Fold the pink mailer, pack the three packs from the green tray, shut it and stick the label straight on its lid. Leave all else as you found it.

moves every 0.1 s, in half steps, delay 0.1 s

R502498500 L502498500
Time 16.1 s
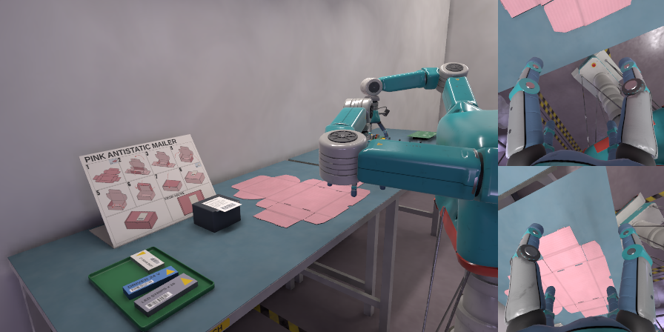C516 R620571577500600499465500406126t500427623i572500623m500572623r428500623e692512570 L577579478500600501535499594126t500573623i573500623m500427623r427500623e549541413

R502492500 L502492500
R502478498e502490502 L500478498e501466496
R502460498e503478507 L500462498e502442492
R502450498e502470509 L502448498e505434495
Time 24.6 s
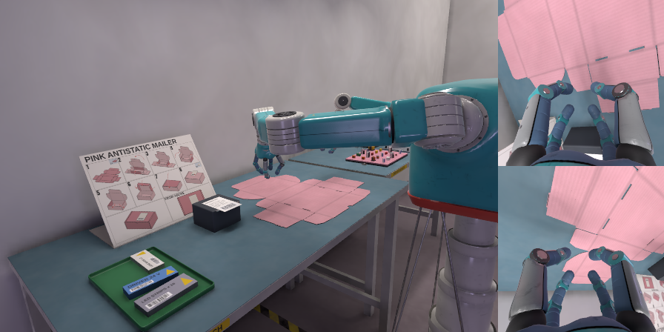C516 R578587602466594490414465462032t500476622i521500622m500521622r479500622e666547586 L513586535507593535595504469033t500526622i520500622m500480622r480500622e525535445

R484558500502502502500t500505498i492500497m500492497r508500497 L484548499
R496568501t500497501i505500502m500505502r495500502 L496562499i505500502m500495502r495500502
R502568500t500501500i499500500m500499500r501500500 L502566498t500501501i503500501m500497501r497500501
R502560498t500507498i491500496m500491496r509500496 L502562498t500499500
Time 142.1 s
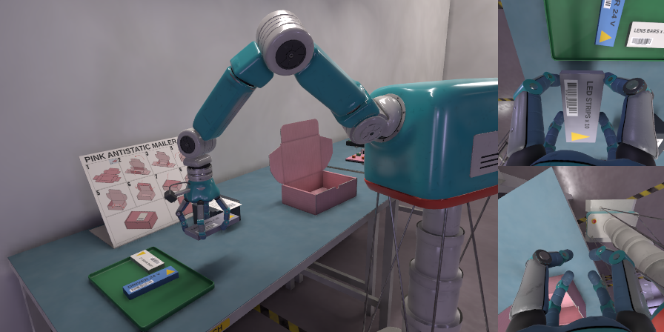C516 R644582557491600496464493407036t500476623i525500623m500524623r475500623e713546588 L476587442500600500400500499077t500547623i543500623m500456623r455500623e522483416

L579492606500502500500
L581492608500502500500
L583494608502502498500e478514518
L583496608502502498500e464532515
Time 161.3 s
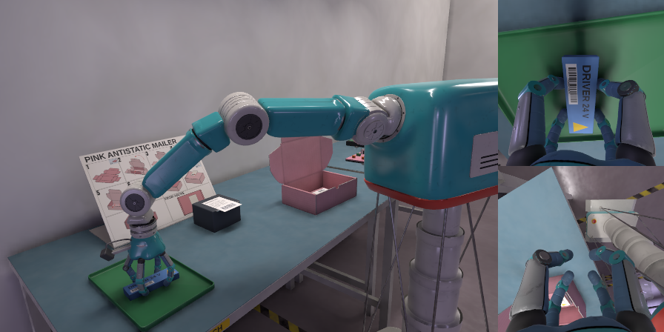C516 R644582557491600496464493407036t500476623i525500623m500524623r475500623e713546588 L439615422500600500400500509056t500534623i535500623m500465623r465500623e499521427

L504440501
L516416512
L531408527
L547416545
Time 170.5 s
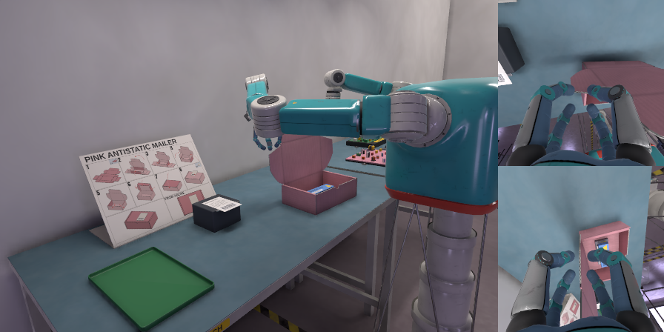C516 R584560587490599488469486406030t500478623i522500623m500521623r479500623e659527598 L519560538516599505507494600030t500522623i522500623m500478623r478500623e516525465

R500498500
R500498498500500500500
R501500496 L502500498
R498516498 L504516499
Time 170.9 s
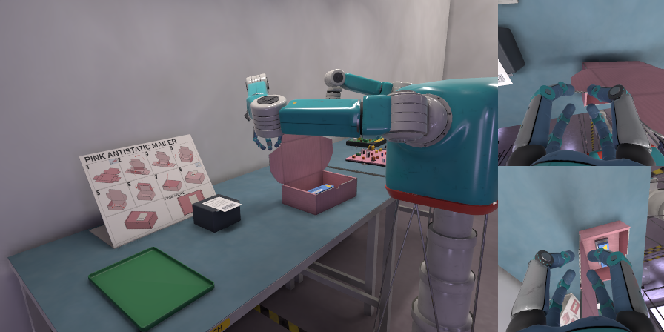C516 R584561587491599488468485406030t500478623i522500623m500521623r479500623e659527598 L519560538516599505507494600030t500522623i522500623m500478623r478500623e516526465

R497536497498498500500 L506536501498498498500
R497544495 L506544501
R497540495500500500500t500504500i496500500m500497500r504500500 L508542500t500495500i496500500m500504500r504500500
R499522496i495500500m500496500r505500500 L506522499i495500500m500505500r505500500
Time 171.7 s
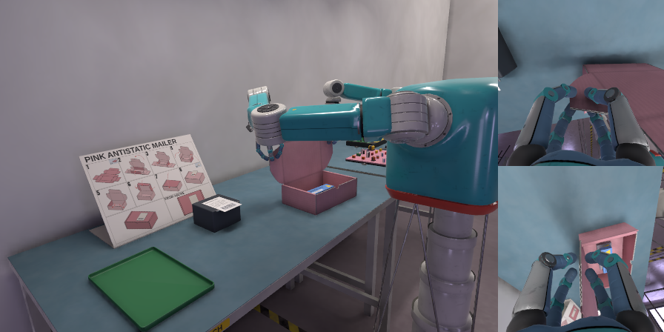C516 R583571586491599487469485406020t500484623i516500623m500517623r484500623e659532597 L521570538517598504506495600017t500514623i516500623m500484623r484500623e516531465

Rt500504500i494500500m500495500r505500500 Lt500494500i495500500m500505500r505500500
Rt500504500i494500500m500495500r506500500 Lt500494500i495500500m500505500r505500500
Rt500504500i494500500m500495500r506500500 Lt500494500i495500500m500505500r505500500
Rt500504500i494500499m500495500r506500499 Lt500500499i494500500m500502500r501500500
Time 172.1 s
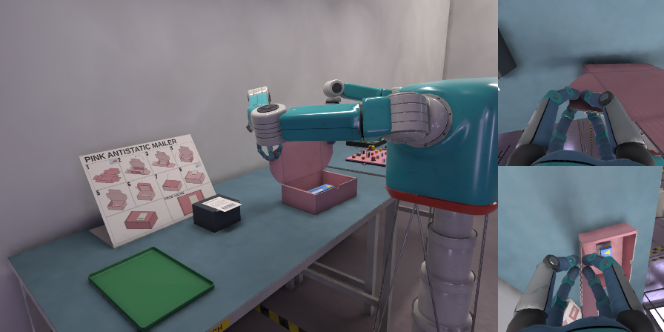C516 R583571586491599487469485406009t500489623i510500624m500511623r490500624e659532597 L521570538517598505506494600006t500508624i510500624m500489624r489500624e516531465

Rt500505500i499500499m500494500r501500499 L500496498i494500500m500501499
Rt500505497i490500494m500492495r510500494 Lt500498498i497500499m500503498r503500498
Rt500510493i482500488m500484489r518500488 Lt500490496i491500494m500511494r512500494
Rt500514489i475500483m500478483r524500483 Lt500484492i483500488m500519489r520500488
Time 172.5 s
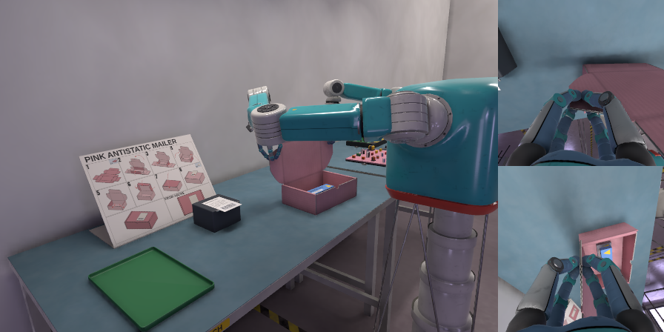C516 R582571586491599487469485406004t500491623i508500623m500509623r492500623e659532597 L520570538517598504506494600005t500508623i508500624m500489623r489500624e516531465

Rt500514491i477500485m500479485r523500485 L502496498500496500500t500481489i477500483m500524484r525500484
R498496502497502495500t500513492m500480486 L505496495494474499500i478500484m500523485
R495496505492508492500i479500486r522500486 L510494494488450497500
R498494491494542489500 L520492492485426501500t500483490r522500485
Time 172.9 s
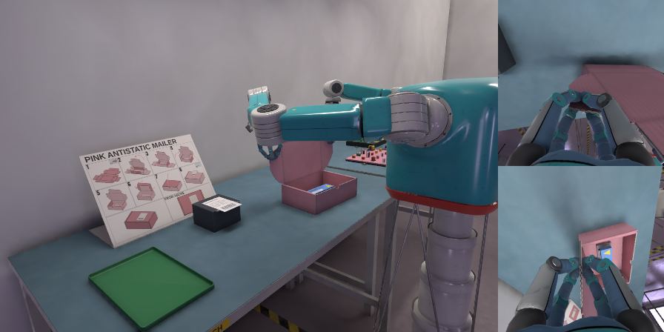C516 R582571587494599484466483407003t500492622i507500623m500508622r493500623e657532596 L521570538517598504486499599001t500506623i507500623m500492623r491500623e516531464

R502490474501580486500 L531492490483408504500m500521486
R498490461505598485500 L540490495484400509500
R493490456507600485500 L543490499485400511500
R490492455511596488500 L544492504491404512500
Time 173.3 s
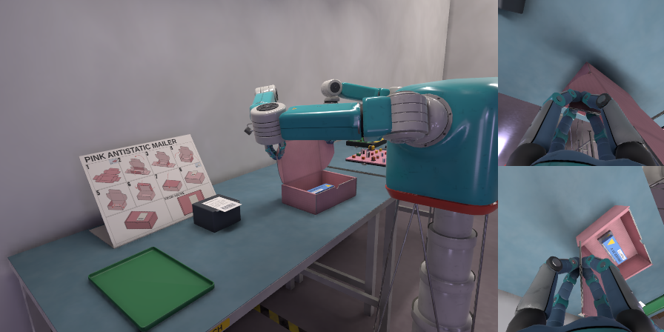C516 R582570581496599491415492448003t500492622i507500623m500508622r492500623e655531595 L528569537510599502425506565001t500506624i507500623m500492623r491500623e516529464

R488496454514594493500e470490485 L546494506495406515500
R484498451517596498500e469488483 L550498507500404518500
R483500455518594502500t500510494i483500489m500485490r517500489 L547500508504408519500t500487492i483500489m500516490r517500490
R492500472512556503500t500503498i494500497m500494497r506500497 L530500505504444511500t500495498i494500497m500506497r506500497
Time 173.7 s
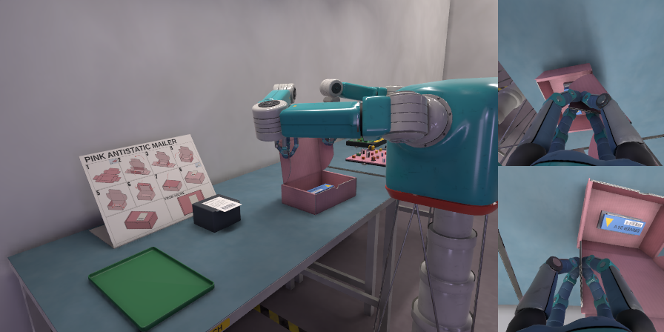C516 R579570573497600504400497508003t500492622i507500623m500508622r492500623e648529592 L536569538497600504400497508001t500506624i507500623m500492623r491500623e518528468

R502498490504510501500t500499500i501500500m500501500r499500500 L509498498502490502500t500501500i501500500m500499500r499500500
R511494505500470502500t500498500i502500500m500502500r498500500 L494494490502530498500t500502500i502500500m500498500r498500500
R520492513497446503500t500497500i503500500m500503500r497500500 L485492484503554497500t500503499i503500499m500497499r497500499
R523482517495434505500t500496499i504500499m500504499r496500499 L480482481505566495500t500504499i504500499m500496499r496500499
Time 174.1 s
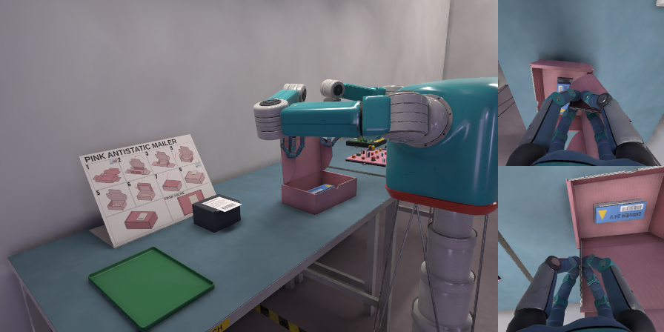C516 R579570572495600507400495508007t500489622i509500623m500510623r490500623e651530593 L537569537495600506400494508006t500509624i510500624m500489623r489500624e516528465

R522472523497430505500t500490500i511500500m500509500r490500499 L475472482505570495500t500513499i511500500m500488500r488500500
R520458523497434505500t500489500i509500500r489500499 L473460484503566497500t500513499i512500500m500491501r491500501
R516444520497442503500t500494501i506500501m500505501r493500500 L472452486506552493500t500505500i508500500m500498501r498500501
R505418515501446506500t500496501i506500501m500506501r494500501 L465464474513514480500t500506500i509500500m500494500r494500500
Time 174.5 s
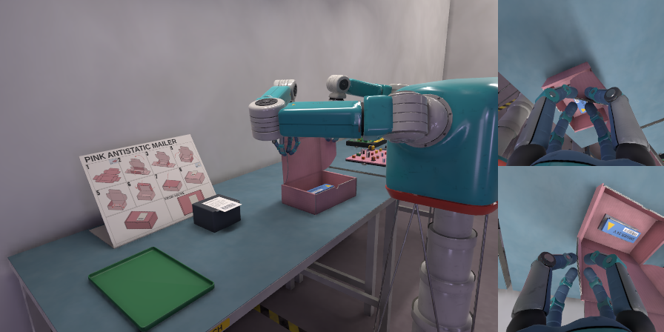C516 R584561577490599499411490455026t500478622i518500623m500518623r480500622e657527597 L531561534504599510418497557027t500521623i520500623m500481623r480500623e514525459

R490396506506448511500t500499501r497500501 L458482460518478465500i505500500
R482396498507450514500 L456492458521464460500i503500500
R477410495505452515500i502500500 L465496466519464461500t500503500i502500500m500496500r496500500
R465446492500452518500 L476506489509476459500t500510500i510500500m500489500r489500500
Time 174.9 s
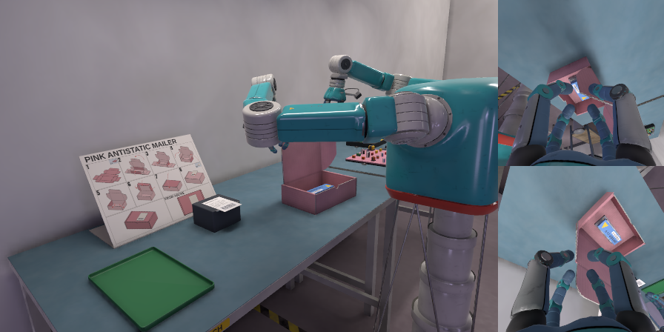C516 R581543578482598498432486428031t500477623i522500624m500522623r477500623e656517595 L523559527524594525410511543035t500525623i525500623m500476623r476500623e510530442

R450476485497452522500 L480516508500488455500t500513500i513500500m500486500r487500500
R432494475495454523500 L478530526495496456500
R421494466495454523500 L474540535495498460500t500505500i506500500
R417494459497456522500 L471546537496498464500
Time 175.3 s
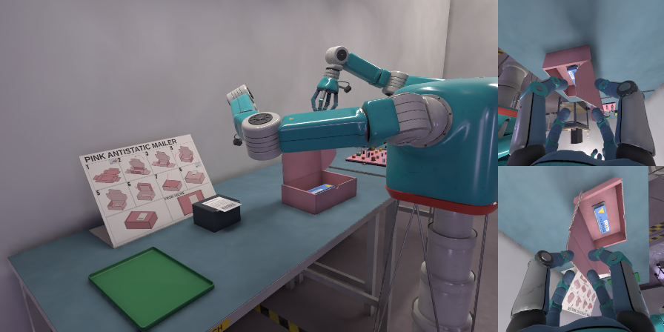C516 R568538573469594486465475410032t500477623i523500624m500522623r477500623e648518591 L518564530551581528416541535060t500537623i536500623m500464623r464500623e512537449

R419494460498460520500 L472544535497498469500
R432496466496468518500 L477538532498498473500
R448496474497476514500 L482528525498498481500
R475496484498486508500 L491514512498498489500
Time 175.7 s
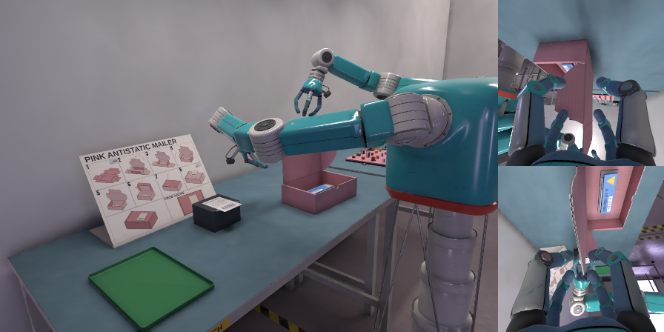C516 R550537565462589473497469405032t500477623i523500624m500522623r477500623e637518583 L513574538569567526428561533062t500538623i537500623m500462623r462500623e517540464

R493496492
hold
hold
hold
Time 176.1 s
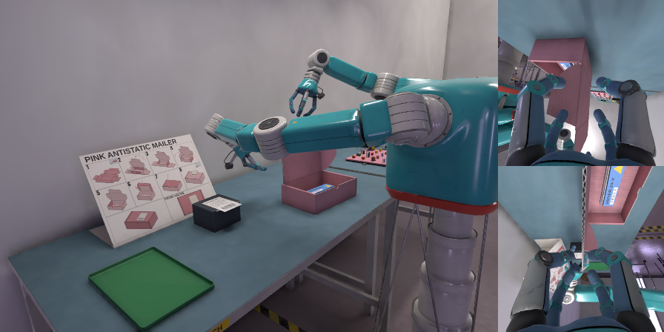C516 R549537564462588472499469405032t500477623i523500624m500522623r477500623e636519582 L513574539571566526429563533062t500538623i537500623m500462623r462500623e518540466

hold
hold
R504496499
hold
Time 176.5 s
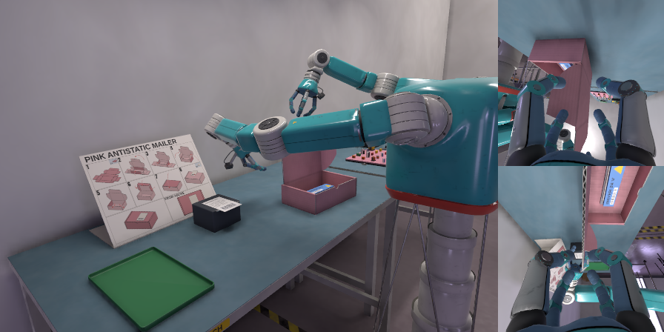C516 R549537564462588472499469405032t500477623i523500624m500522623r477500623e637519582 L513574539570566526429563532062t500538623i537500623m500462623r462500623e518540466

hold
hold
R497518493498500498500e498506500
R492540488495500495500e491518494
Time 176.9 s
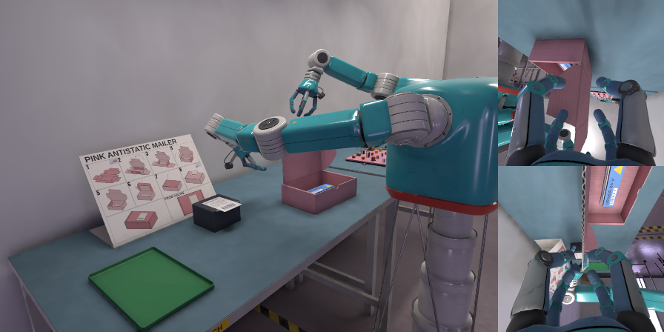C516 R549537564462588472499469405032t500477623i523500624m500522623r477500623e637519582 L512574538570566526429563532062t500538623i537500623m500462623r462500623e518540466

R489550485493500494500e488526491 L500496498
R488544487493500494500t500505500i495500500m500495500r505500500e486522489
R494526490t500506500i494500500m500494500e490514492
Rt500506500i494500500r506500500e497506497
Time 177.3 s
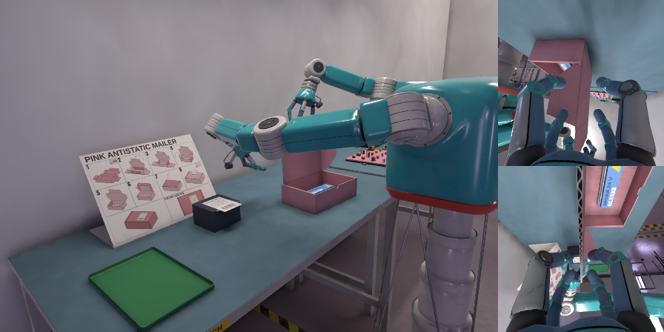C516 R547548561466588468497465407025t500481623i520500624m500519624r480500623e634524580 L512574538570566526429563532062t500538623i537500623m500462623r462500623e518540466

Rt500506500i494500500m500494500r506500500
Rt500506500i494500500m500494500r506500500
Rt500506500i494500500m500494500r506500500
Rt500506499i493500499m500494499r506500499
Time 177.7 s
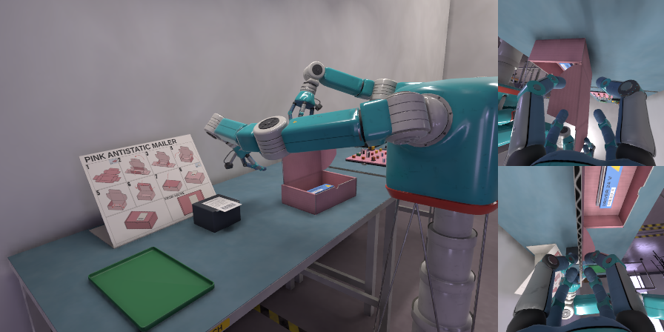C516 R547548561466588468497465406013t500487624i514500624m500514624r485500624e634524580 L512574538570566526429563532062t500538623i537500623m500462623r462500623e518540466

Rt500506499i493500499m500494499r506500499
Rt500505500i493500500m500494500r506500500
Rt500500499i499500499m500499500r505500500
Rt500506496i490500494m500490494r508500495
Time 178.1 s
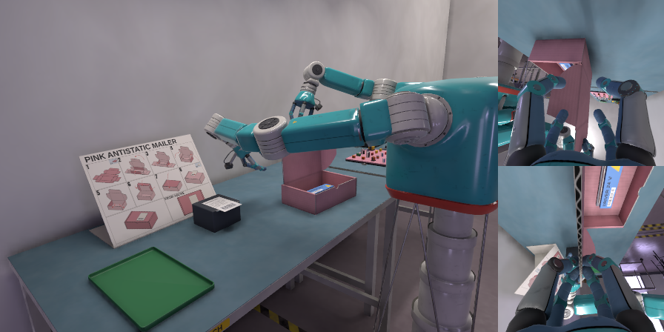C516 R547548561466588468497465406006t500491624i510500625m500510625r490500624e634523580 L512574538570566526429563532062t500538623i537500623m500462623r462500623e518540466

Rt500517488i475500481m500476482r523500483
Rt500525481i465500469m500466469r532500470
Rt500526480i464500467m500465468r534500468
R502496498503500503500i465500468r533500469
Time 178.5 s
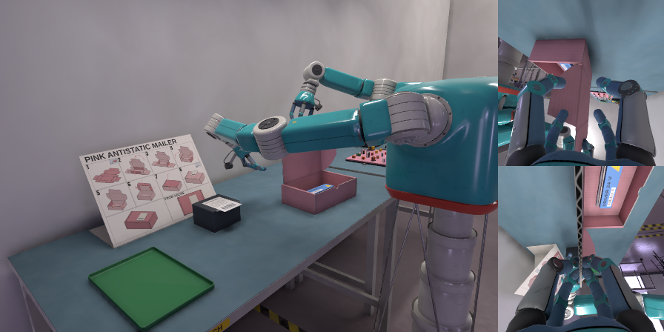C516 R547548561466588468497465406001t500493622i508500622m500508622r493500622e634524580 L512574538570566526429563532062t500538623i537500623m500462623r462500623e518540466

R505496495519500515500t500524481
R508498492535500528500
R511502488545502537500
R513508487549502539500
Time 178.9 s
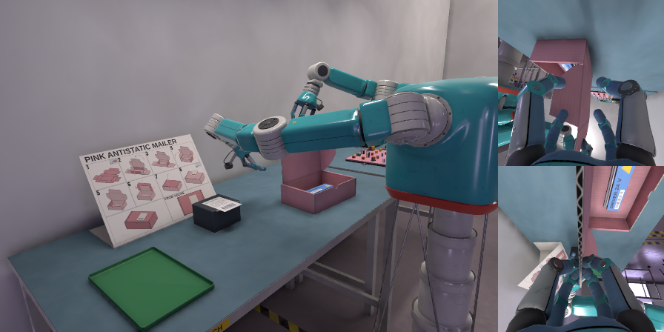C516 R548548560450586487501486401001t500493622i508500623m500507622r493500622e641526586 L512574538570566526429563532062t500538623i537500623m500462623r462500623e518540466

R513516487550500542500
R511524488554500545500
R511532488558500545500
R510538490561500546500
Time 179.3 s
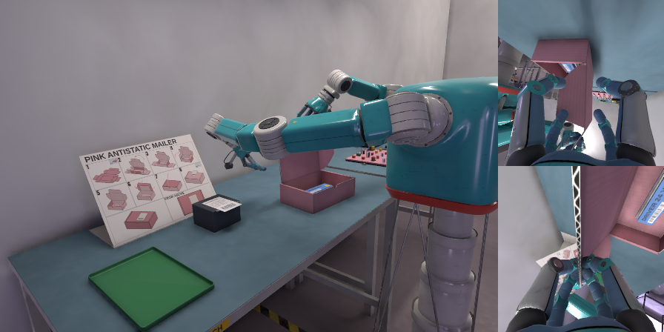C516 R550552558424563517500525403001t500493622i508500622m500508622r493500622e648531591 L513574538570566526429563532062t500538623i537500623m500462623r462500623e518540466

R508542493561500546500
R505546495559500548500
R502544498558502545500
R502542500556502545500
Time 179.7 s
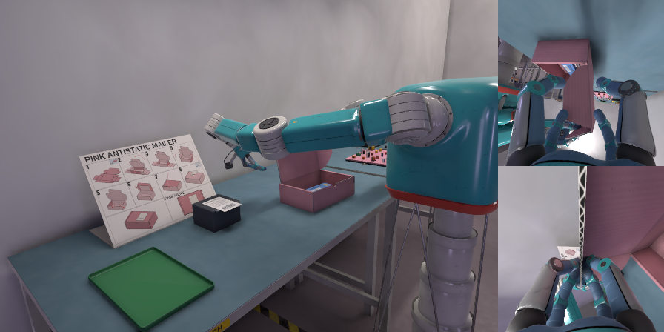C516 R551558557409526533487557419001t500493622i508500622m500508622r493500622e650545590 L512574538570566526429563532062t500538623i537500623m500462623r462500623e518540466

R502538500554502543500
R500530500546502535500t500519487i472500478m500472478r527500478e500546484
R500514500518502512500t500507496i489500494m500489494r510500494
R500496500487502487500t500499500i501500500m500501500r499500500
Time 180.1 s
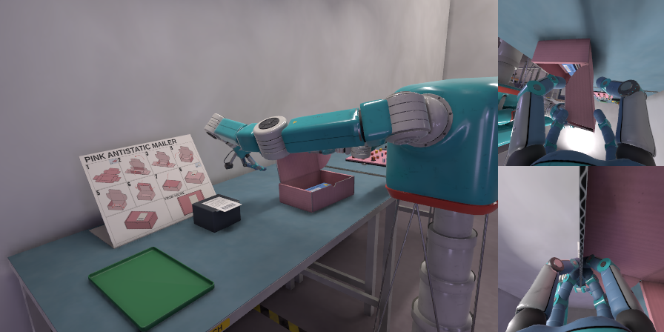C516 R551564556408489536468574441001t500493622i508500623m500508622r493500622e651554587 L512574538570566526429563532062t500538623i537500623m500462623r462500623e518541466

R507480495467502472500t500498500i502500500m500502500r498500500
R515470487460500467500t500497500i503500500m500503500r497500500
R523460480451500461500t500496500i504500500m500504500r496500500
R532452474444500455500t500490500i510500500m500510500r490500500e491436512
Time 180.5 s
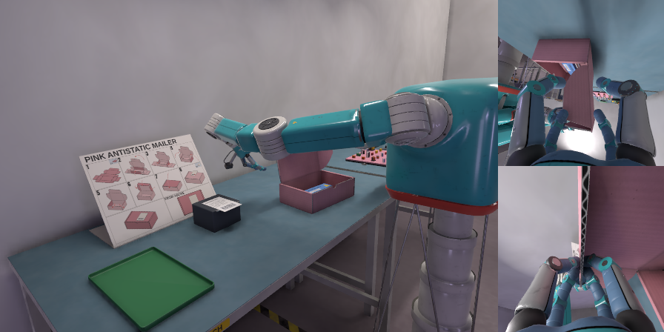C516 R553560554408517536482563424008t500490623i510500623m500511623r489500623e651547590 L512574538570566527429563532062t500538623i537500623m500462623r462500623e518540466

R546446469443500453500t500489500r490500500
R556444469445500453500t500495500i504500500m500504500r496500500
R567466486448498458500t500492500i509500500m500509500r492500500
R576492509451498463500t500492500i510500500m500510500r491500500
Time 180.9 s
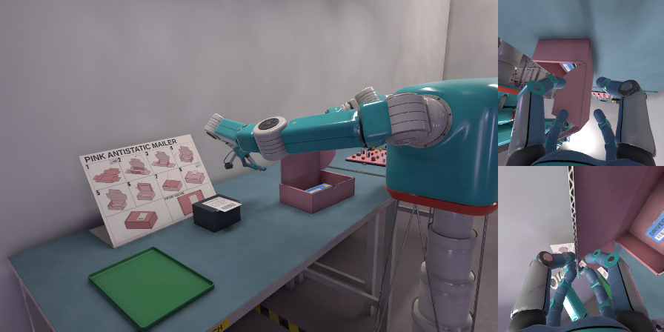C516 R563550549421559520498530405025t500480623i518500623m500518623r481500623e652535594 L512574538570566526429563532062t500538623i537500623m500462623r462500623e518540466

R589510532454498465500
R598518546458498468500
R599522555459498471500
R594524564459496473500t500495500i505500500m500505500r495500500
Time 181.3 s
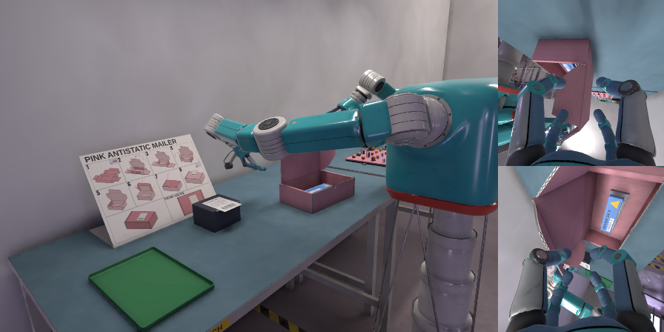C516 R586554558441581493503493400042t500472623i528500623m500528623r473500623e673537601 L512574538570566526429563532062t500538623i537500623m500462623r462500623e518540466

R584526582457486482500t500494500i506500500m500506500r494500500
R572528600454478496500e619552498
R546532608452478504500
R514538603454480504500t500496500i505500500m500505500r495500500
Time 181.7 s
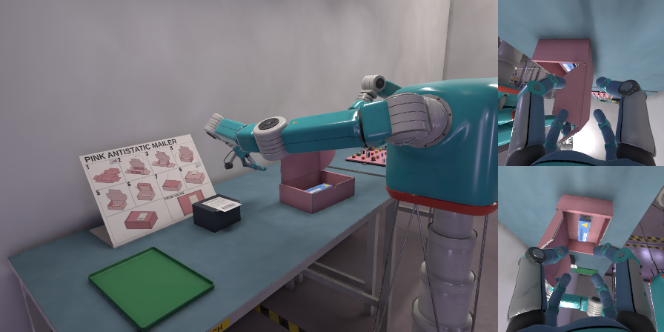C516 R601561579450576458514460410053t500466623i533500623m500533623r467500623e695547601 L513574538570566526429563532062t500538623i537500623m500462623r462500623e518540466

R471542576467484499500t500496500r495500500
R436544547479488493500i504500500
R421544534486490491500
R421544532488492489500
